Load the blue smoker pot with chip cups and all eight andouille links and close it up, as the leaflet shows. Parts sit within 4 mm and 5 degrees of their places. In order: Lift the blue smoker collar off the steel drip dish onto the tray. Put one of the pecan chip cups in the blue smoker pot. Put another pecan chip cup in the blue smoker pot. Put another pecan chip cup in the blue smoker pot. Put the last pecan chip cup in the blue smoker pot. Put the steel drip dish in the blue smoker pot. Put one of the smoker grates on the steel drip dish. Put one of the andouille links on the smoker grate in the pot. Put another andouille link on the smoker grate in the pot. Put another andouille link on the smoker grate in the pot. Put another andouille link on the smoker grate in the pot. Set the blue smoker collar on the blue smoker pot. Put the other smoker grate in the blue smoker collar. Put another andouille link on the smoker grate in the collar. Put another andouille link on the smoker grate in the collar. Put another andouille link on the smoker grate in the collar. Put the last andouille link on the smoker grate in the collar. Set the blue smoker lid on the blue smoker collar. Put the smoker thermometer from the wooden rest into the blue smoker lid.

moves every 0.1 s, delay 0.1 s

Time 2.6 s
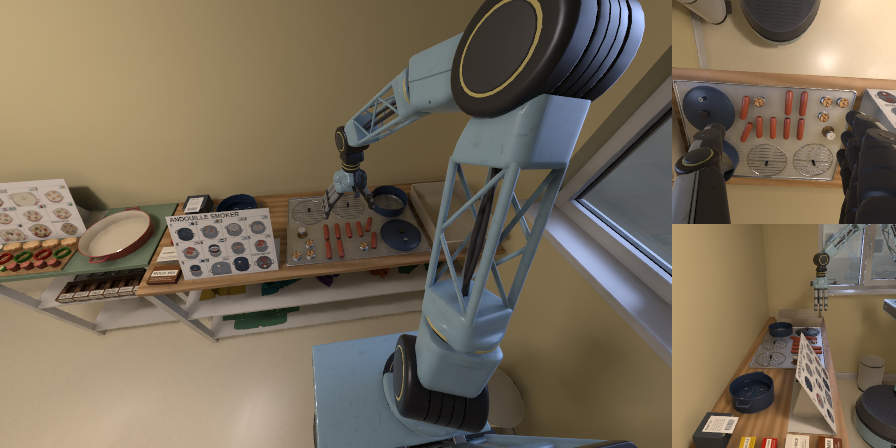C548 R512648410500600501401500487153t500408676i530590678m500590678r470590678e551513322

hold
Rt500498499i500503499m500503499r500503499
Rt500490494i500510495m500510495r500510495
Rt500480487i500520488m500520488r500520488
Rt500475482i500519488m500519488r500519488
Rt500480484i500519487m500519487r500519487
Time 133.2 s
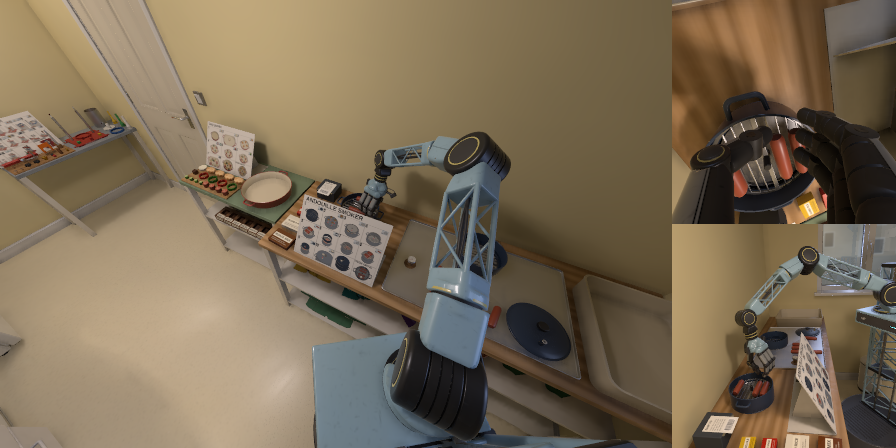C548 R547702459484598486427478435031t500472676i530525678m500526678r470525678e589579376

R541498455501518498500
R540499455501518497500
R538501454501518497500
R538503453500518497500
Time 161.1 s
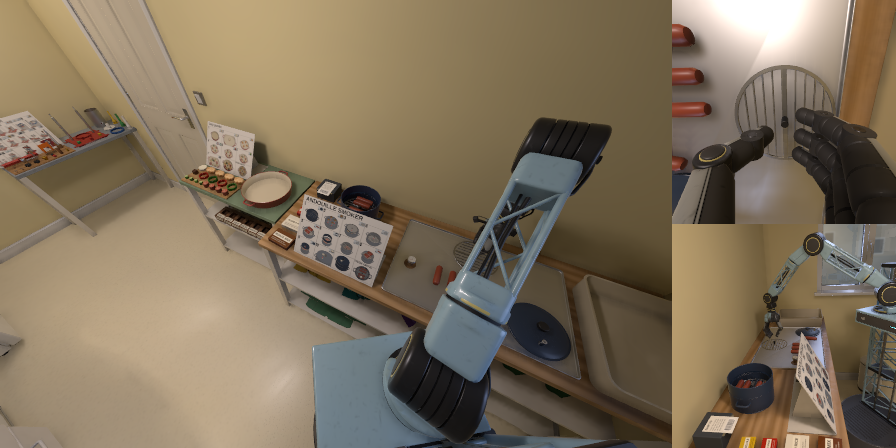C548 R671709406499600500553501585027t500474676i530523678m500524678r470523678e610558353

hold
hold
R500511499
R499524499
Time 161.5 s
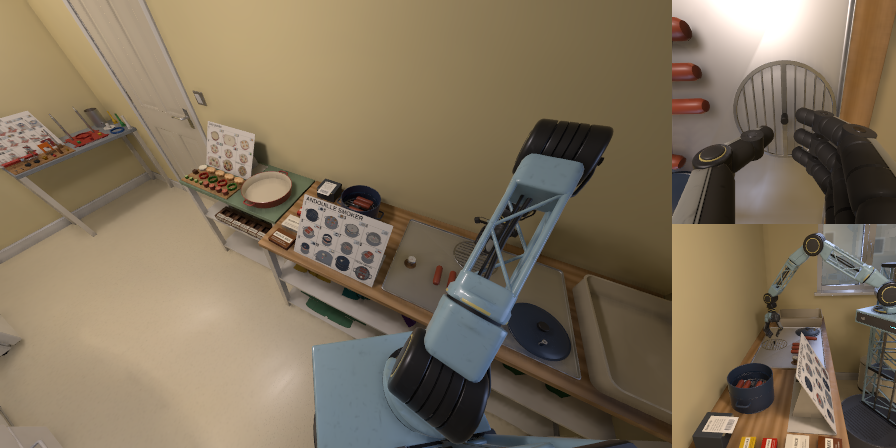C548 R672709406499600500553500585027t500474676i530523678m500524678r470523678e610558353

R499532499
R499529499
R499521499
R499515499
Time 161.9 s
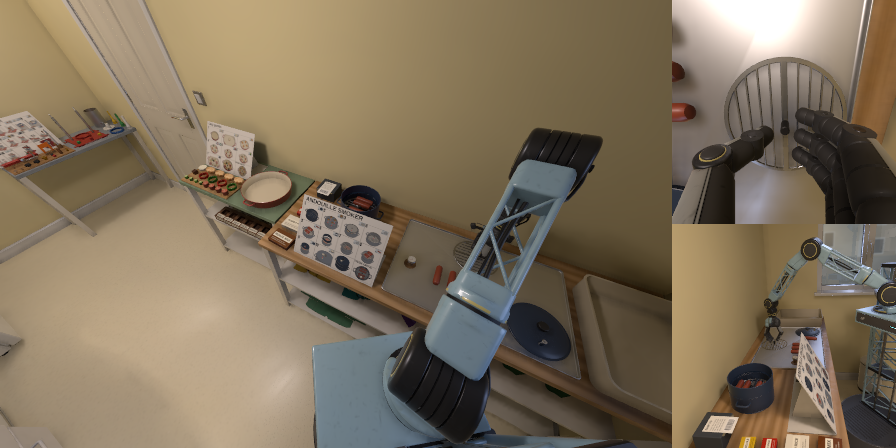C548 R671719406499600500553501585027t500474676i530523678m500524678r470523678e613565355

R500508500
hold
hold
hold
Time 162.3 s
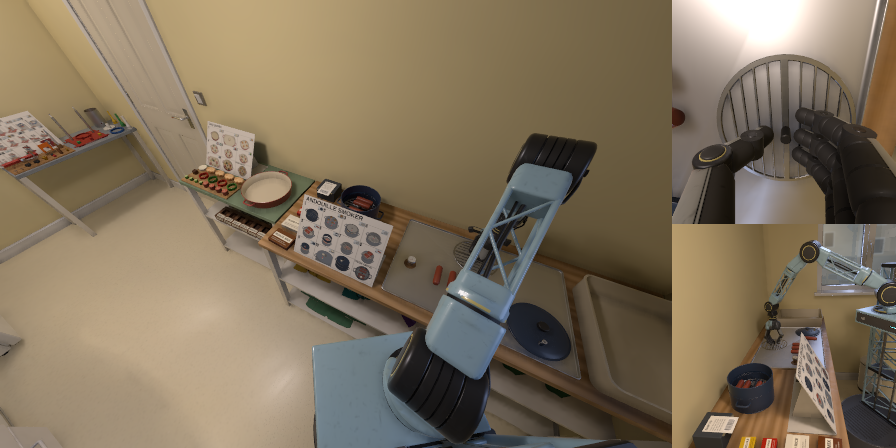C548 R671723406500600500553500585027t500474676i530523678m500524678r470523678e614567356

Rt500504500i500497500m500497500r500496500
R499500501t500505500i500495500m500496500r500494500
Rt500505500m500496500
Rt500505500i500495500m500495500r500494500
Rt500505500i500495500m500495500r500494500
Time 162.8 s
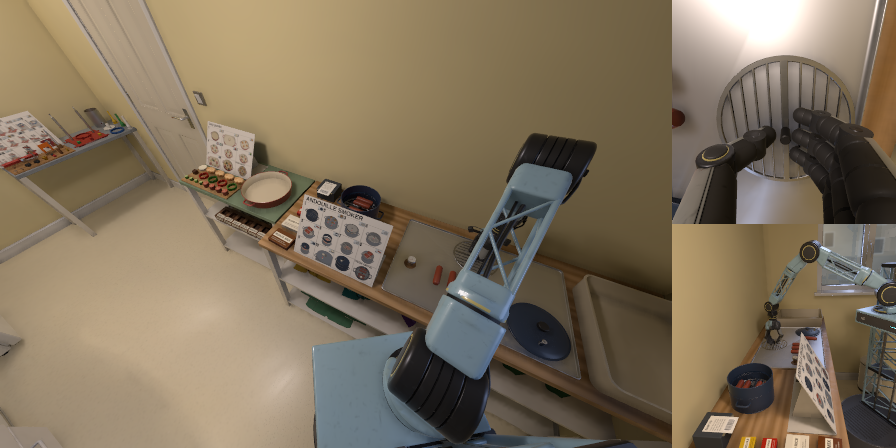C548 R671724406500600500553500585020t500478676i530519678m500520678r470519678e614567357

Rt500505500i500495500m500495500r500494500
Rt500505500i500495500m500501500r500494500
Rt500501500i500495500r500494500
Ri500495500r500495500
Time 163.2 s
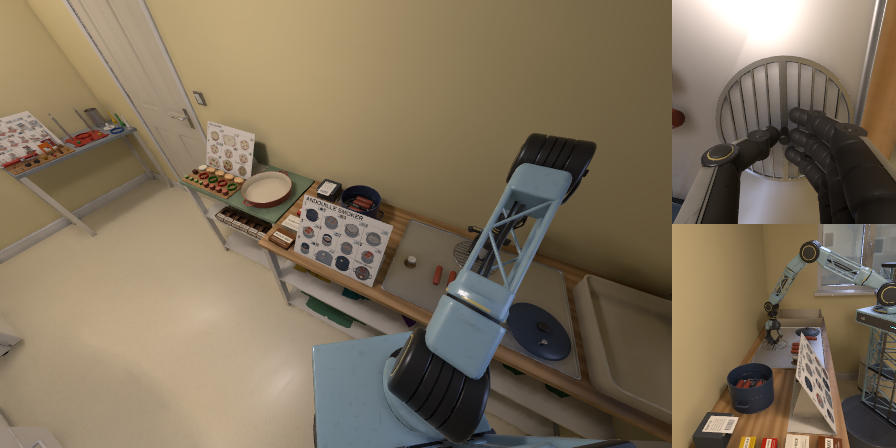C548 R671724406500600500553500585012t500482676i530515678m500517678r470513678e614567357

Rt500499500i500495500
Rt500503499i500499500m500499500r500498499
Rt500508497i500498499m500496499r500497498
Rt500513495i500496498m500493498r500495497
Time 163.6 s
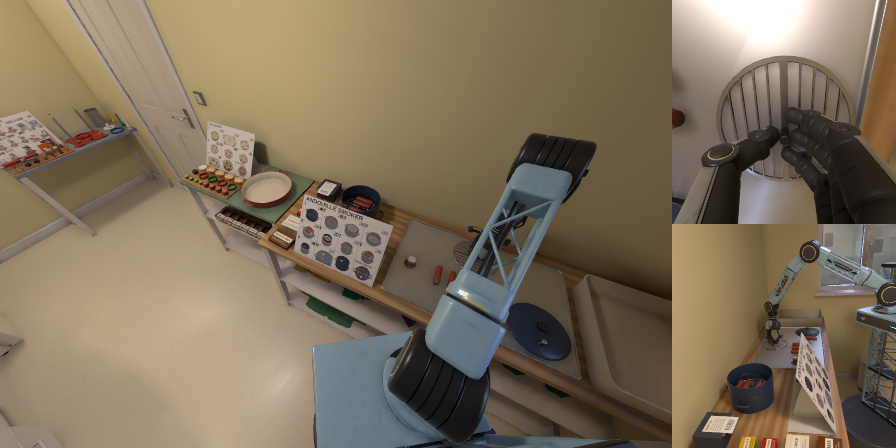C548 R671723406500600500553500585014t500482676i530509678m500519678r470507679e614567357

Rt500513495i500496498m500493498r500495498
R500499500m500492497
R500497500t500510496i500498499m500490497r500497499
R500487500
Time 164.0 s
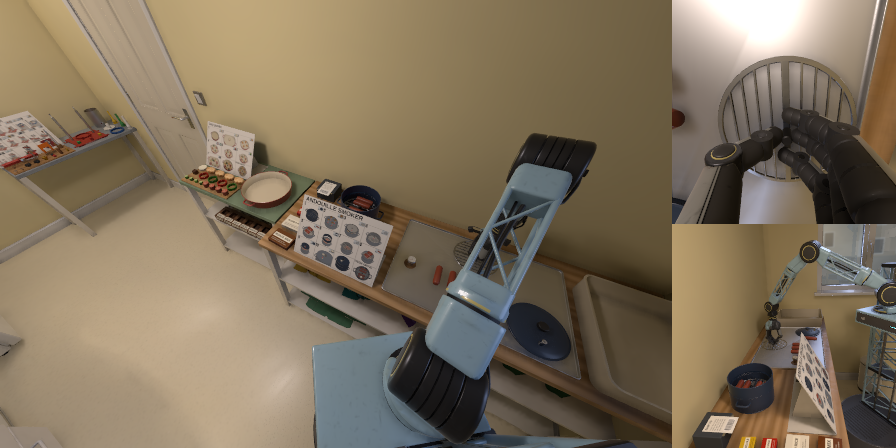C548 R671724406500600500553500585009t500487675i530505676m500519678r470502676e614567357

R500476500
R499463501m500489496
R497455502
R487456508500501500500t500508497i500499500m500487496
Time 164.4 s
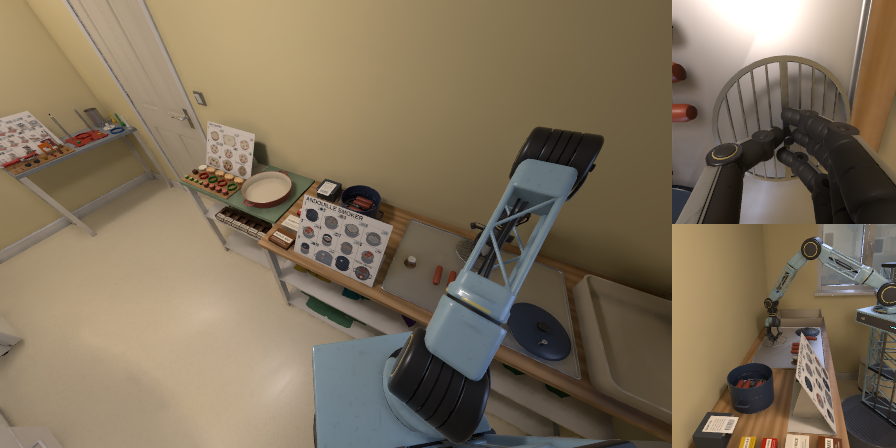C548 R671715406500600500553500585009t500488675i530505676m500520679r470501675e612562354

R475462513
R461471520
R454476524
R449482527
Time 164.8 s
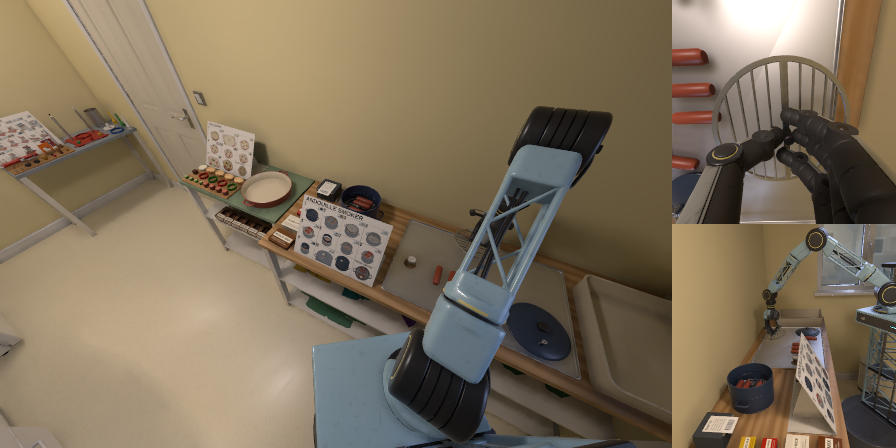C548 R662700411500600500554500584009t500489675i530504676m500520679r470501675e602551352

R448486528
R448488528500501500500i500499500m500486495r500499500
R448488527
R448488527
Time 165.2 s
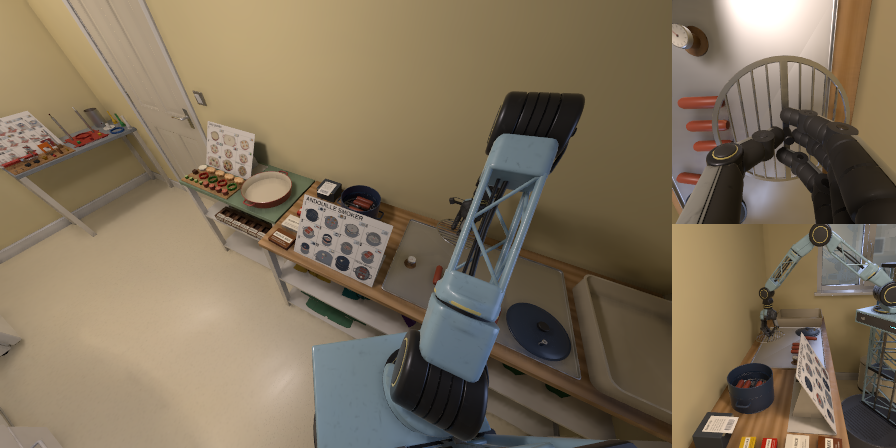C548 R641693422500600500554500584009t500489675i530504676m500520679r470500675e588546355

R448488528e465496509
R448489528
R447488528
R448488528500501500500
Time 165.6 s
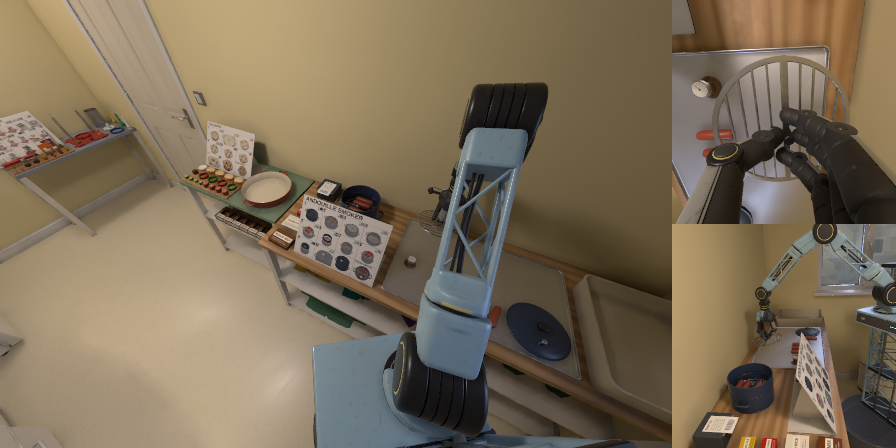C548 R620689433500600500555500584009t500489675i530503676m500520679r470500675e574544359

R448488528
R448489528
R448489528
R448491527
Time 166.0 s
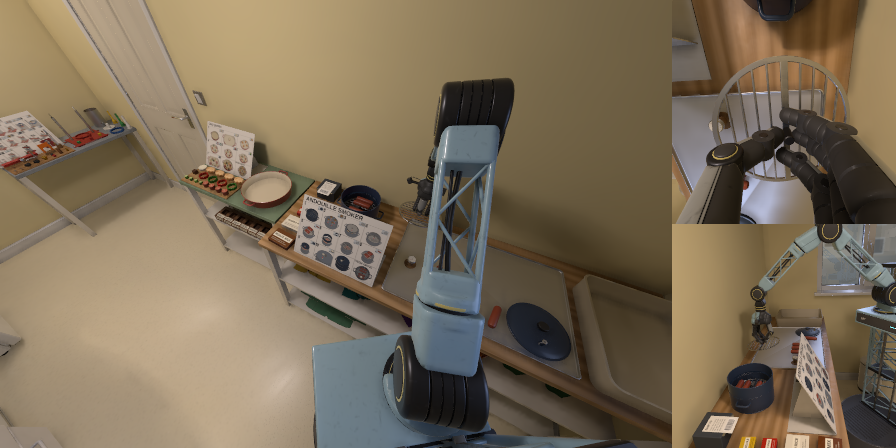C548 R599684444500600500556500583009t500489675i530503676m500520679r470500675e562543361

R447492528500501500500t500507497m500485494
R447494528
R447495528
R448497528
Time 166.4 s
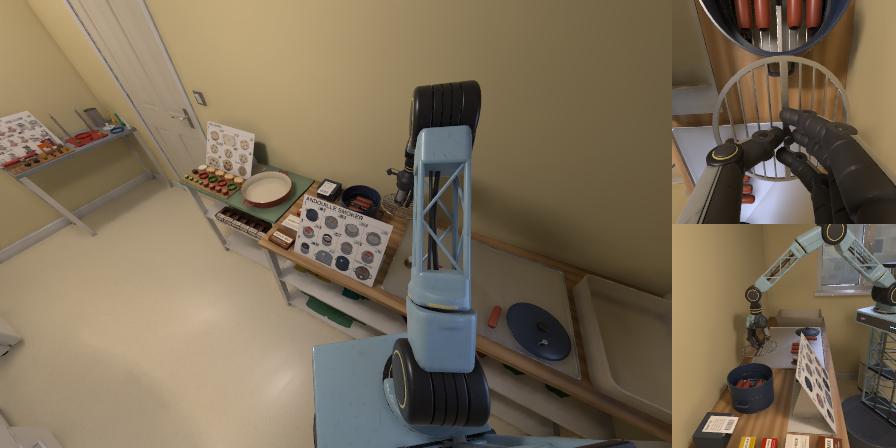C548 R577681456500600500556500583009t500488675i530503676m500520679r470500675e550546365

R447498528
R447499528
R447499528500501500500
R448499528
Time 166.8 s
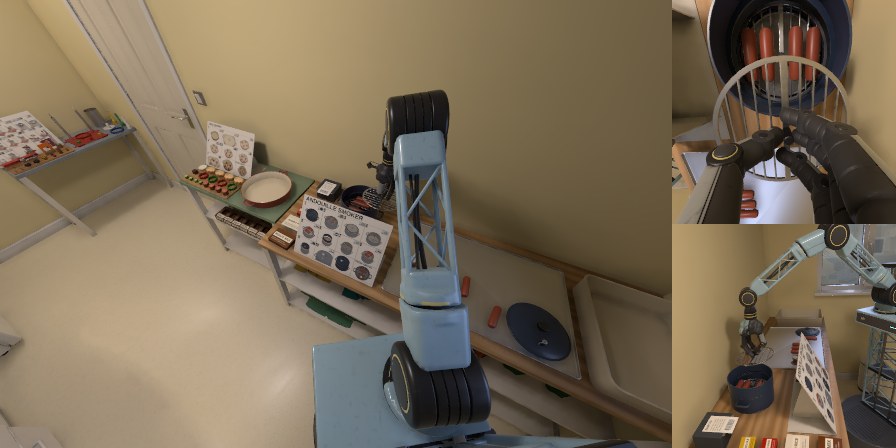C548 R558680466500600500556500583009t500488675i530503676m500520679r470500675e540552369

R449499527
R456499523
R466499517
R482499510
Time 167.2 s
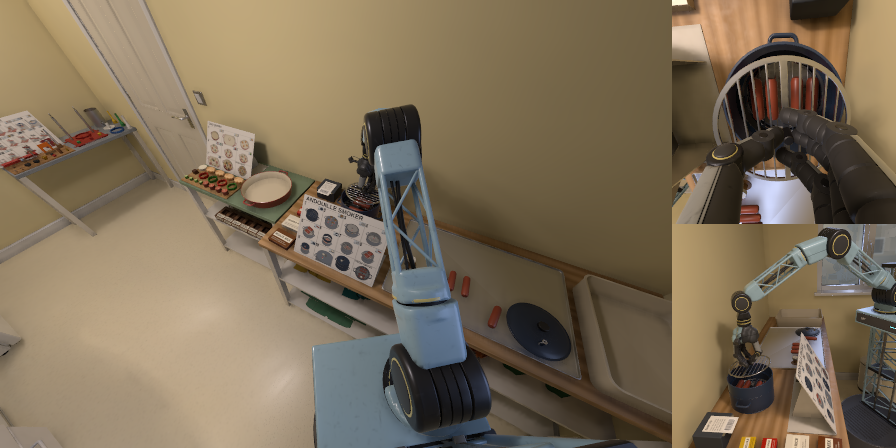C548 R535680478500600499557501582009t500488675i530503676m500520679r470500675e530561374

hold
hold
hold
hold
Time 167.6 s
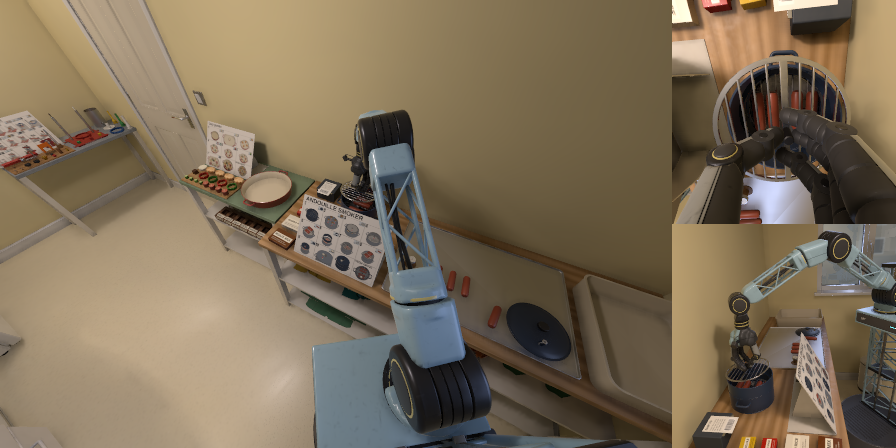C548 R530680480500600499557500582009t500488675i530503676m500520679r470500675e528563375

R503505495501501500500
R506510491501502500500
R506513492
R503512497
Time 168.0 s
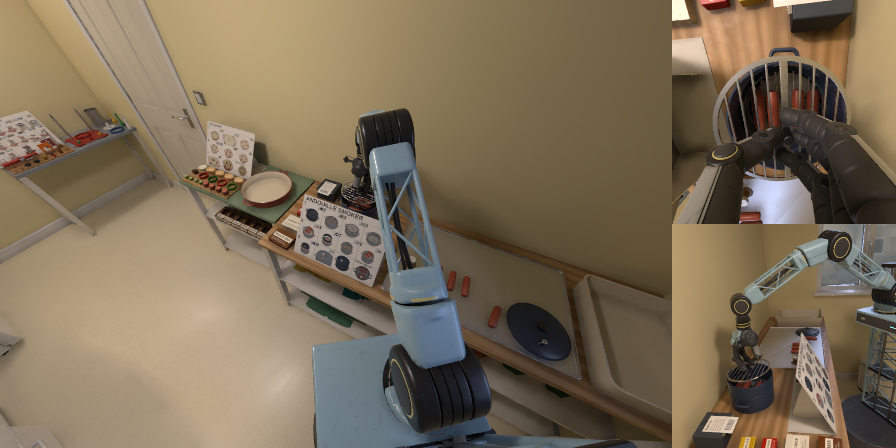C548 R532682479500600500558500581009t500488675i530503676m500520679r470500675e529562375

R501513500
R500514500
R501513501t500506498m500484494
R501512501
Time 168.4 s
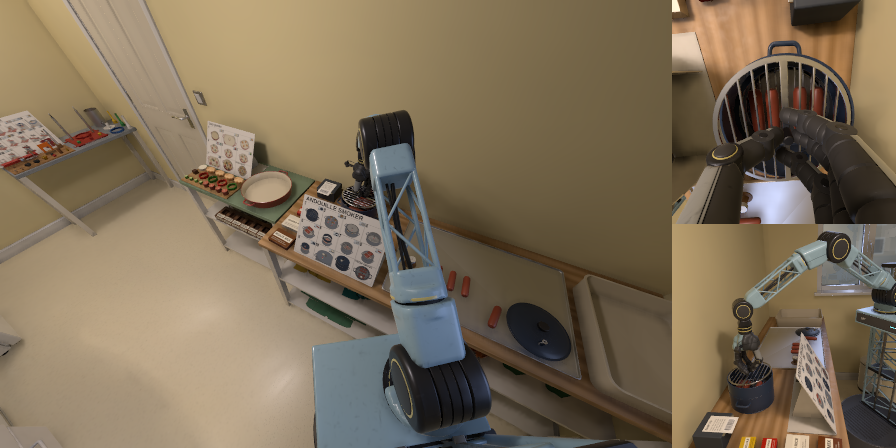C548 R532687478500600500559500581009t500488675i530503676m500520679r470500675e529564376

R501510501
R500511500502500499500
R499517498505500497500
R498523497507500495500
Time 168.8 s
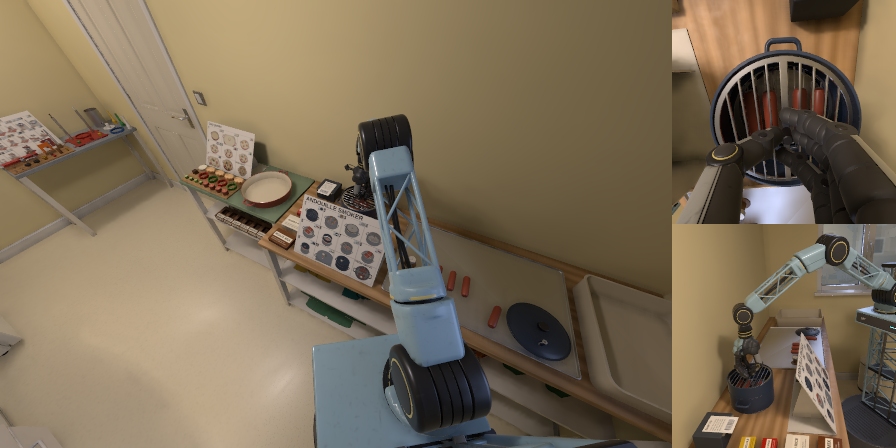C548 R533692478500600501559499581009t500487676i530503676m500519679r470500675e529567377

R498521496506500495500
R499514497504500496500
R500506499
hold
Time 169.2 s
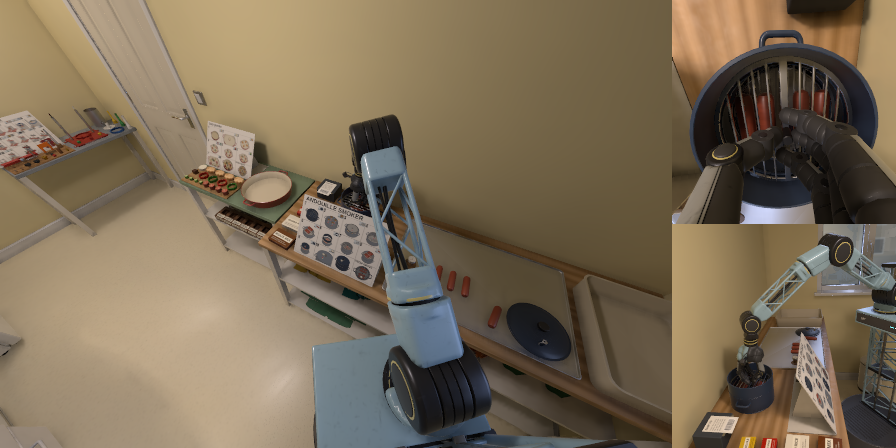C548 R532701477506599509558489581009t500487676i530503676m500519679r470500675e523567376

hold
Rt500506498m500488496r500499500
Rt500502499m500496499r500499500
R500499500t500499500m500501500r500501500
R500495500i500501500
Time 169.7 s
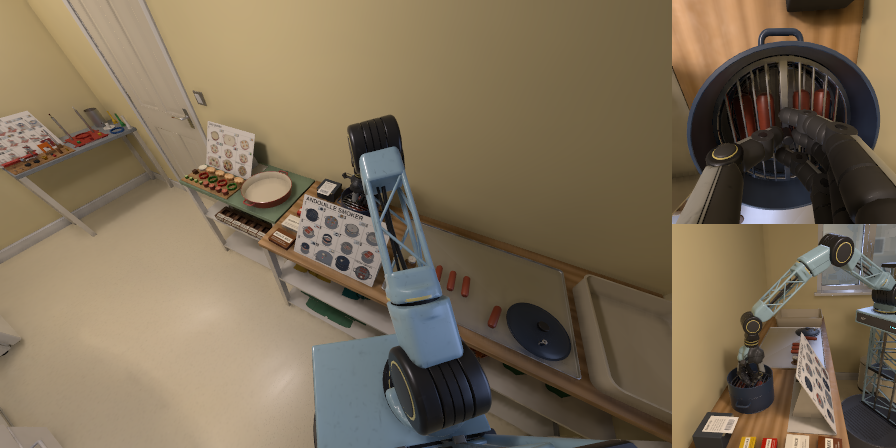C548 R532701478507599509558489581010t500487676i530503676m500520679r470499675e523567376

R500486500t500499500i500502500r500502500
R500475499t500499500m500500499r500502500
R503468496t500497499i500504500m500503499r500504500
R507467492500498500500t500493500i500510501m500506500r500511501
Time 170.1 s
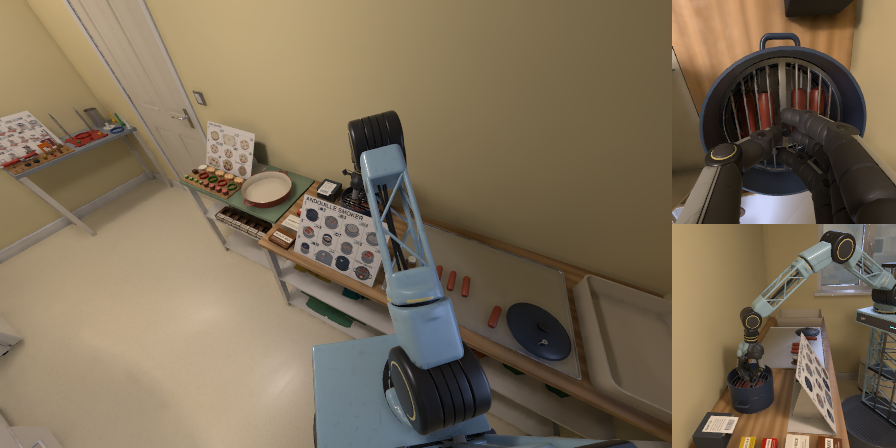C548 R532694477507599510558488580012t500486676i530504676m500521679r470501675e523564374

R516475482500494500500t500490500i500515502m500508500r500518502
R525483472499491501500t500488501i500517502m500509500r500519503
R534493462499489501500t500490500i500514501m500507499r500516502
R538499459499488501500t500494500r500510501
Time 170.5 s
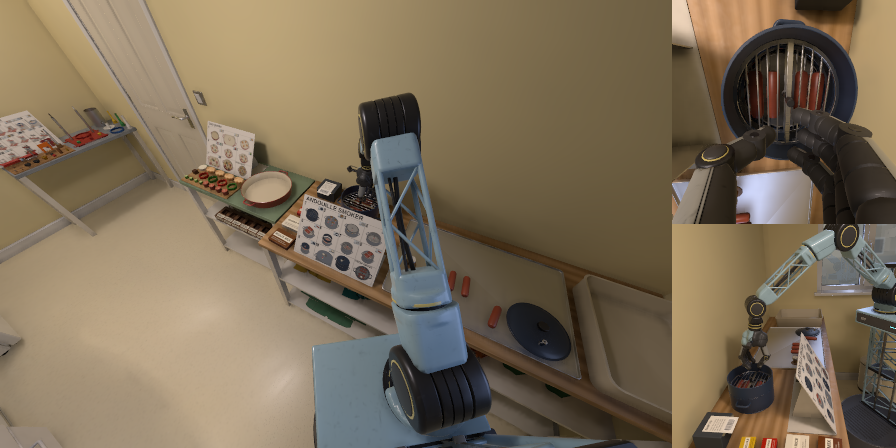C548 R540685469506599510551489585032t500475676i530520678m500530678r470519677e528553368

R538505456499488500500m500501500
R538507457498488500500m500499500
R538508457498487501500m500497500
R538508457498487501500m500497500
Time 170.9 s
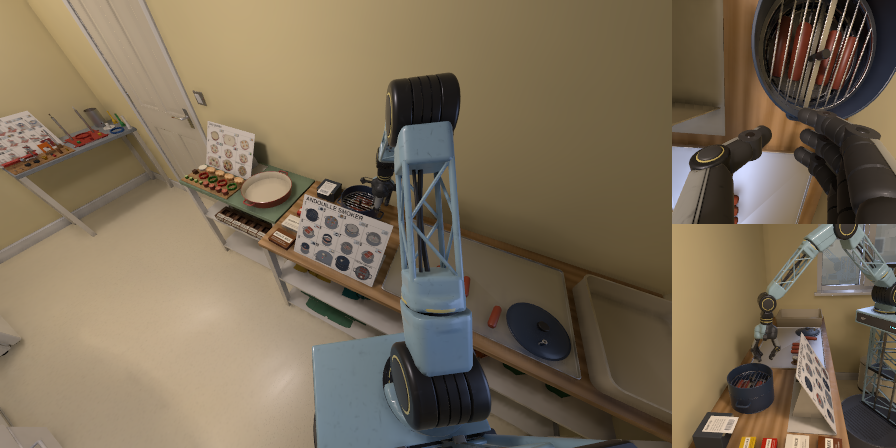C548 R555687452504599510535490593038t500471676i530526678m500532678r470526678e539542361

R538508457498487501500m500497500
R537508457498488500500m500497500
R538508457499488500500
R538508456499487500500
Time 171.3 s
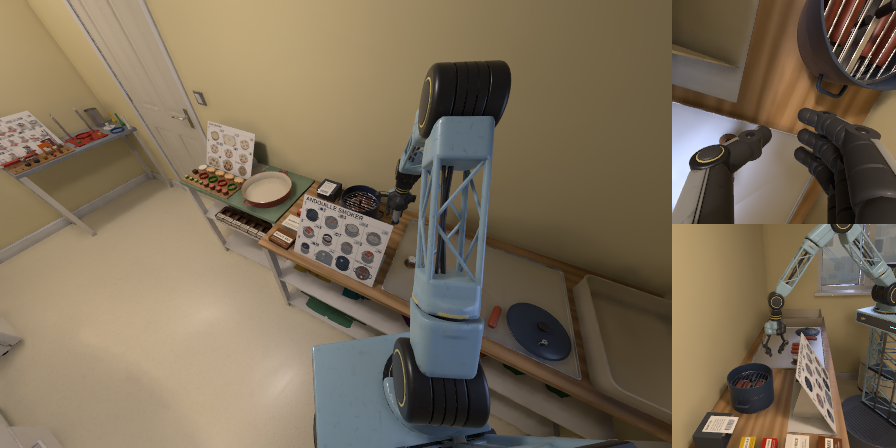C548 R570690434502600508518491598034t500471676i530526678m500528678r470527678e552535354

R538508457498487500500
R538508458498488500500
R538509458498488501500
R538508457499488501500
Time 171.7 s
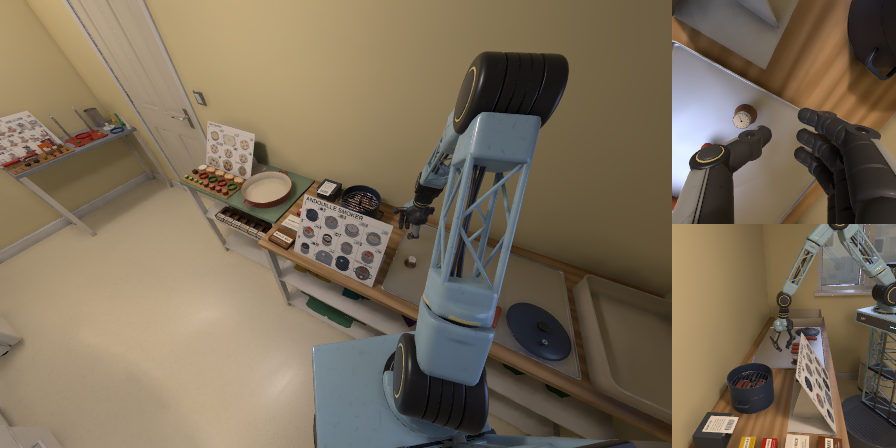C548 R586694417500600507500493600033t500471676i530526678m500527678r470527678e566531348

R538508456499487500500
R537508457499487500500
R537508458498487500500
R538508457498488500500
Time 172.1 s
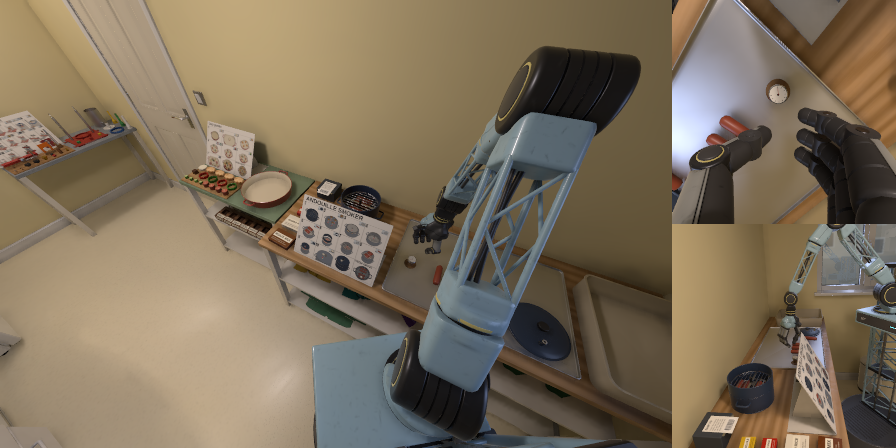C548 R601697399499600506481494598033t500471676i530526678m500527678r470527678e580529340

R538509457499488500500
R538508457499488499500
R538508457499487499500
R537508458499487500500
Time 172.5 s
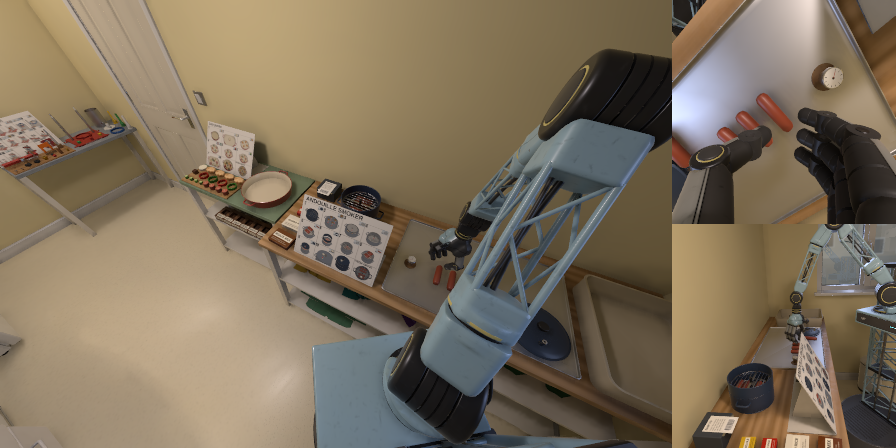C548 R615701384498600504467495594033t500471676i530526678m500527678r470527678e594529332

R537509457499487500500
R538509457499488499500
R537509457498488499500
R537508457498488499500
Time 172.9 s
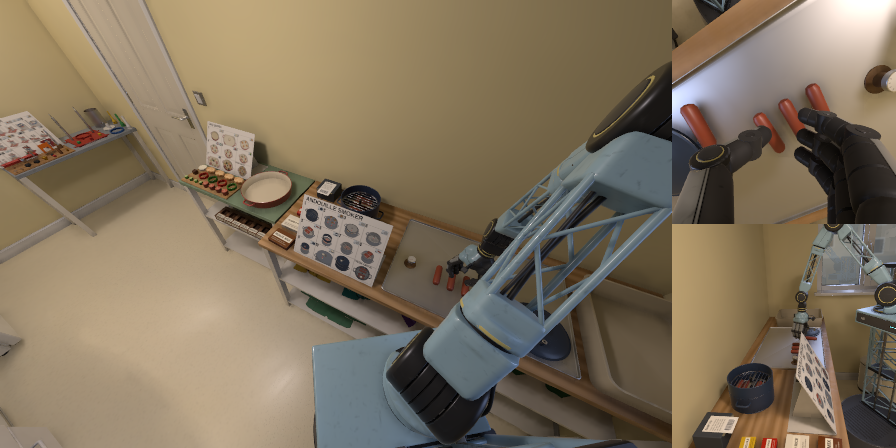C548 R632705364499600503448497585033t500471676i530526678m500527678r470527678e607530322

R538508457499487499500
R538508458499487499500
R537508458499488499500
R536508460499488499500
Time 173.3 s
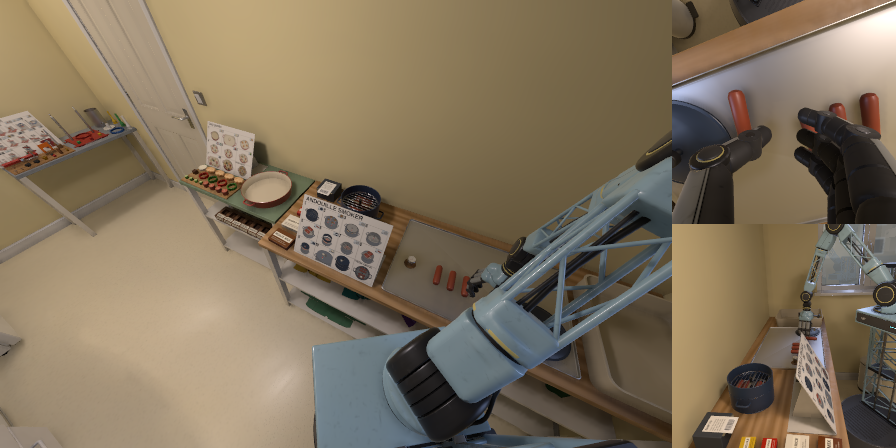C548 R648708347499600501433499574033t500471676i530526678m500527678r470527678e618533311

R530507465500490499500
R523505473500492499500
R513503485
R505501495499498500500
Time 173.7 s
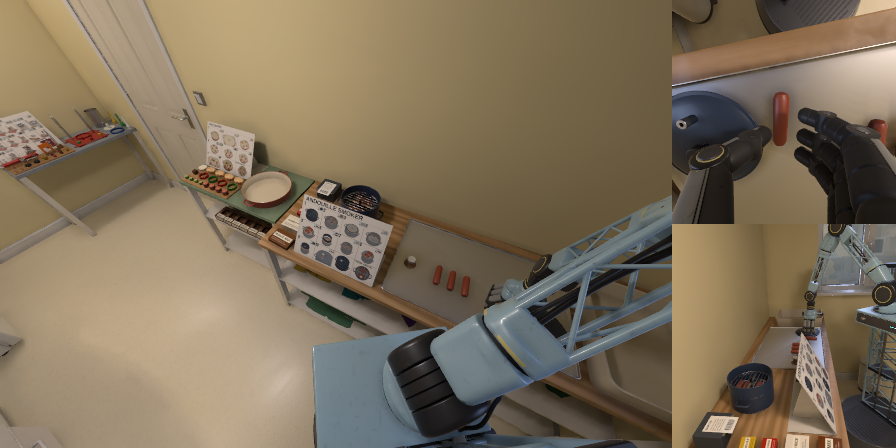C548 R659711334500600501424500565033t500471676i530526678m500527678r470527678e627535301

hold
hold
hold
R500511501500501500500t500497500i500504500m500503500r500503500
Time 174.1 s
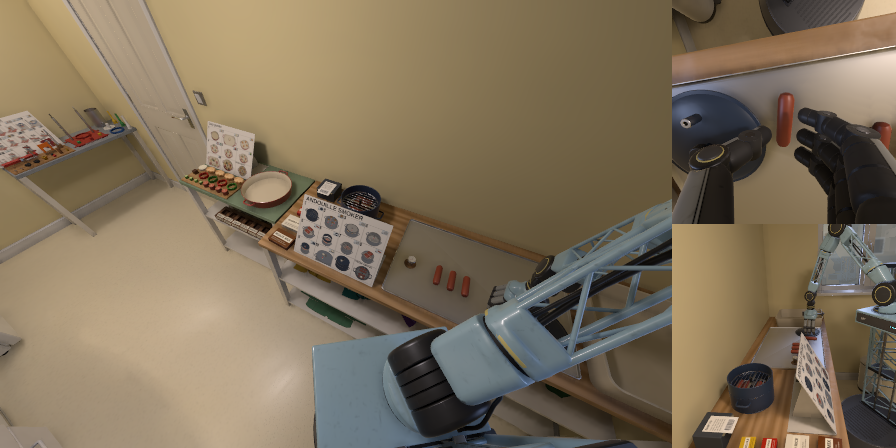C548 R660711333500600500423500564033t500471676i530526678m500527678r470527678e628536300

R500522503
R499528503500501500500t500497500r500503500
R499525501
R500519500
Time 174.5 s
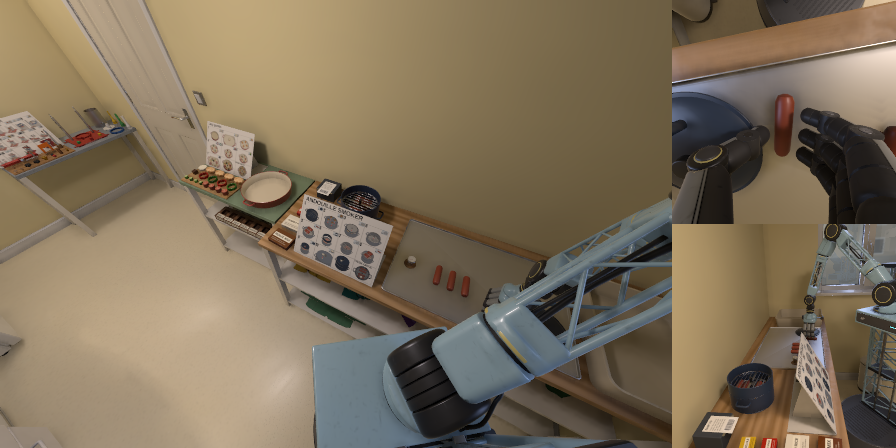C548 R659719334499600500424500565039t500468676i530530678m500530678r470530678e631541304

R500513500
hold
R500502499
hold
